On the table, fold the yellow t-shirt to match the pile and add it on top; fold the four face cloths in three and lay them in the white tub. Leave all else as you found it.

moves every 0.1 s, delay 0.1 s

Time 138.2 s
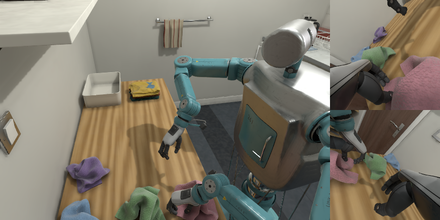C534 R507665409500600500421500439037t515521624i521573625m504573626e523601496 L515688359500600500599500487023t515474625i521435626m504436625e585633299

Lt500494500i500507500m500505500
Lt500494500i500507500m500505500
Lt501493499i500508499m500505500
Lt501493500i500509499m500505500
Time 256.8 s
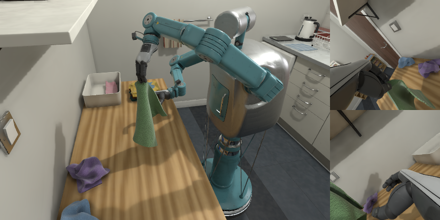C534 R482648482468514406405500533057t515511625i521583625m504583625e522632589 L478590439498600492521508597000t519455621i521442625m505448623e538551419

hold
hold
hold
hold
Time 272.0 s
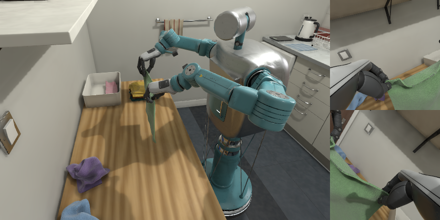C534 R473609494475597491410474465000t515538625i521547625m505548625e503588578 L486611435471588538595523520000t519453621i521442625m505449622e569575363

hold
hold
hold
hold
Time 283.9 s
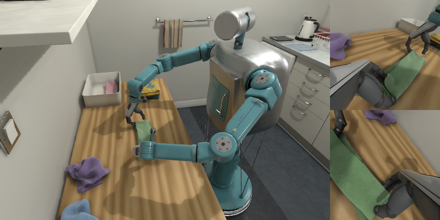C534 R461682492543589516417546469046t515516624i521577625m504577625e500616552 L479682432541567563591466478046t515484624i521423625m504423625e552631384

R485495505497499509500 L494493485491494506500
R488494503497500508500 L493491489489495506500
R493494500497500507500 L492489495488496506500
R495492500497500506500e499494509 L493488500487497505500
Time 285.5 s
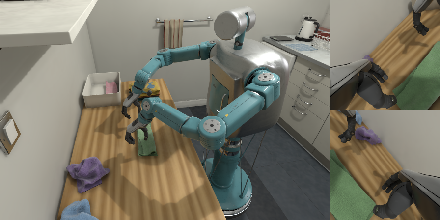C534 R456669489516598506408518465046t515516624i521577625m504577625e500611562 L468668437517598504598483508046t515484624i521423625m504423625e540617389

L499500503499500500500
hold
hold
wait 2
L501501499
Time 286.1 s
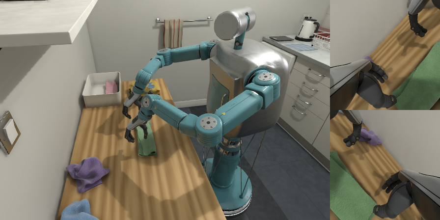C534 R457668488516599506408517465046t515516624i521577625m504577625e500611562 L468668439517599501598483509046t515484624i521423625m504423625e538616391

hold
hold
hold
R501505500 L500505501
R501510500 L500511502
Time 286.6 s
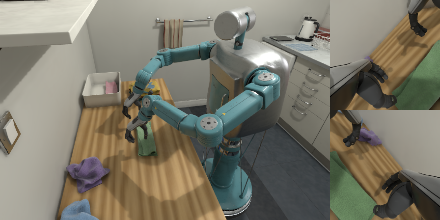C534 R457668488516599506408517465046t515516624i521577625m504577625e500611562 L468668439517599501598483509046t515484624i521423625m504423625e539616391

R501516499 L500516502500500499500
R502519498 L500519502
R503521498 L501521502
R502521498 L501521502
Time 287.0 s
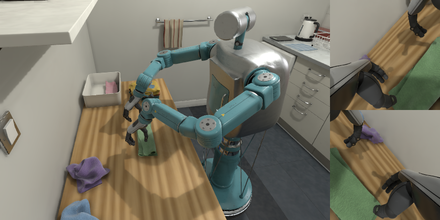C534 R457675488516598506408517465046t515516624i521577625m504577625e501614561 L468675440518598501598482509046t515484624i521423625m504423625e539619392

R502522498 L501521502e501507503
R502521498e501507496 L500521503e501506504
R502516499 L500516502
R501510499 L500511501
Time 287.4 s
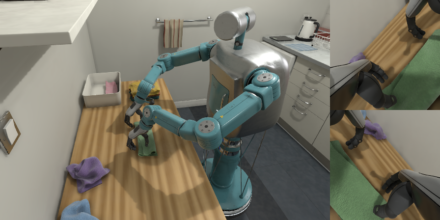C534 R458684487516598506408517465046t515516624i521577625m504577625e502618559 L468684441518598501598482509046t515484624i521423625m504423625e539623394

R501506500 L500506500
hold
R500500500
hold
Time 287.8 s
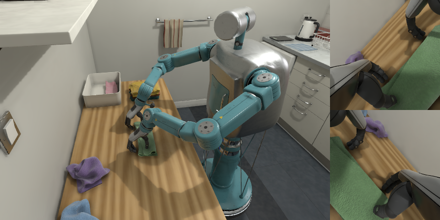C534 R459687487516599506408517465046t515516624i521577625m504577625e502619558 L468687441518598501598482509046t515484624i521423625m504423625e539624395

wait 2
R500501500
R500502500 L500501501
R501503500 L501502501
R501503500
R501503500 L500501500
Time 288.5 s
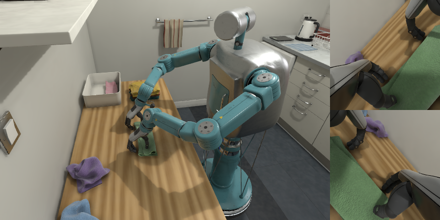C534 R459687487516599506408517465046t515516624i521577625m504577625e502620558 L469687441518598501598482509046t515484624i521423625m504423625e539625395

R500503500 L500501499
L500501500
L500501500
hold
hold
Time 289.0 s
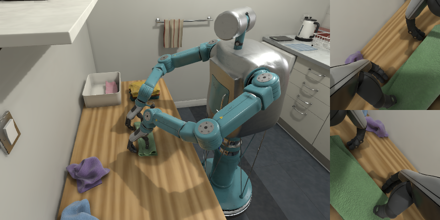C534 R459688486516599506408517465046t515516624i521577625m504577625e502620558 L469688441518598501598482509046t515484624i521423625m504423625e539625395

Rt500503500i500498500m500497500 Lt500497500i500503500m500502500
Rt500505500i500496500m500495500 Lt500495500i500505500m500504500
Rm500495500 Li500505500m500504500
Rt500505500i500496500m500495500 Lt500495500i500505500m500504500
Rt500505500i500496500m500495500 Lt500496500i500505500m500504500
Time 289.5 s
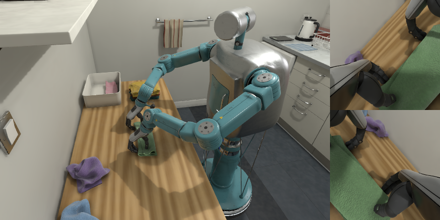C534 R459688486516599506408517465038t515519624i521573625m504572625e502620558 L469688441518598501598482509038t515480624i521427625m504426625e539625395

Ri500496500m500495500 Lt500496500i500505500m500504500
Rt500505500i500496500m500495500 Lt500495500i500505500m500504500
R500501500t500506500i500496500m500495500 Lt500495500i500505500m500504500
R500502500i500496500m500495500 L500502500t500495500i500505500m500504500
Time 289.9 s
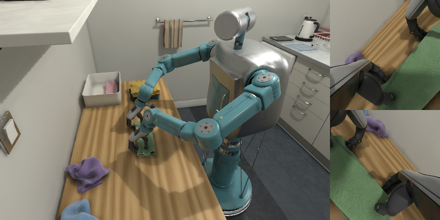C534 R459688487516598506408517465030t515522625i521568625m504566625e502620558 L469688441518598501598482509029t515476625i521434625m504431625e539625395

Rt500507500i500496501m500495500 Lt500494500i500505500m500504501
Rt500507499i500496500m500495500 L500502500t500494500i500505500m500504501
Rt500503499i500495500m500494500 L500502500t500493500i500506500m500505500
R499503501i500494499m500494499 L500503500t500492499i500507499m500506499
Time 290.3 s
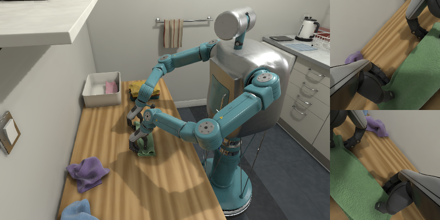C534 R459688487516598506408517465022t515525625i521564626m504560626e502620558 L469688441518598501598482509021t515473625i521438626m504436626e540625395

Ri500494500m500493499 Lt500496499i500507499m500506499
Ri500495500m500493499 Li500507500m500506500
Ri500495500 Li500506500m500505500
Rt500503500i500493500m500493499 Li500508499m500505500
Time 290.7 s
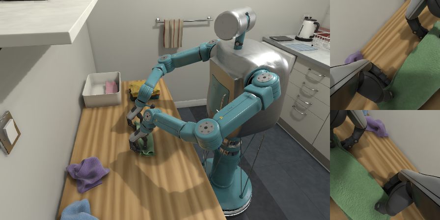C534 R459688487516599506408517465019t515523625i521559626m504556626e502620558 L469688441518598501598482509014t515472625i522444627m504442626e540625395

Ri500493500m500493499 Li499509498m500506499
R501503500i500491499m501492499 Lm500506499
Rt500506499i499494498m501496498 Li499503499m500506499
R501503501t502523495i498485494m501492495 Lm500506499
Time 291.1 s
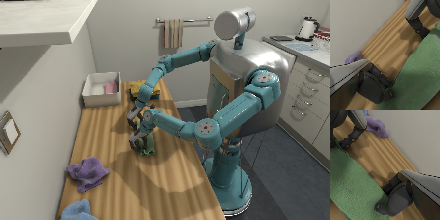C534 R459688486516599506408517465016t514521625i522553626m504551627e502620558 L469688441517598501598483509011t514474625i521449626m504447626e539625395

Rt504537488i497478490m501488493 L501503499m500506499
Rt506544480i497474485m501486492 Lt501486497i499509497m500503498
Lt503470490i498519492m500507495
Rt506542480i497475485m501486492 Lt505457481i497527486m501512492
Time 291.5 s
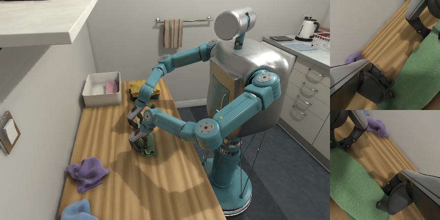C534 R459688486516598506408517465005t514528624i521547625m504548625e502620558 L469688441517598501598483509008t514473625i521450626m504450625e539625395

Rt506542480 Lt506456478i497527484m501513492
Rt506543480i496474485m501485492 L500503499500500500500
Lt506456479i496527485
Ri496473484 Li496528484m501512494
